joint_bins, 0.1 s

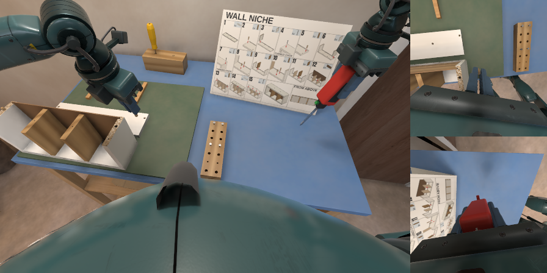R joints 79 68 -70 94 -93 99 -65, 461 -402 1008, 0 1 -100, -100 0 0, 42. L joints 90 45 -87 113 -96 83 34, 448 139 1001, 17 -11 -98, -56 -83 0, 6. Torso joints 413. Base. Head -6 54. Camera 102 -8 1332, 59 -6 -81, -10 -99 0

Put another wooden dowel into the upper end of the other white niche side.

128 128 128 128 128 128 128 74 127 138 126 131 127 125 121 0 127 128 128 128 128 128
